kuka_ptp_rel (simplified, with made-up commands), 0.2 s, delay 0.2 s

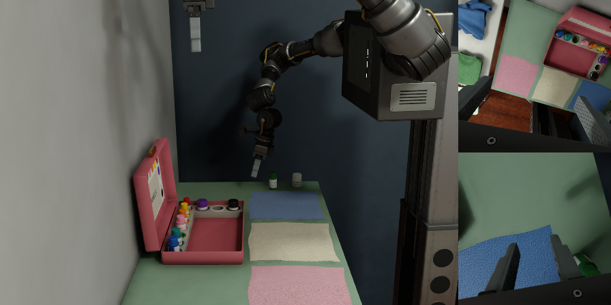R joints 68 55 -112 118 -52 -43 154, 396 -352 93, 25 -5 -97, -20 -98 0, 41. L joints 139 7 -142 64 -80 61 128, 587 236 616, 0 0 -100, 0 -100 0, 110. Torso joints 938. Camera 575 1427 723, -5 -95 -30, -100 6 -2

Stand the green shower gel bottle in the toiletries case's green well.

R: PTP_REL {A1 -3.32, A2 4.48, A3 -0.88, A4 1.60, A5 6.96, A6 -2.82, A7 -4.69}
L: PTP_REL {A1 -0.12, A2 0.09, A3 0.05, A4 0.01, A5 0.07, A6 -0.12, A7 0.04}
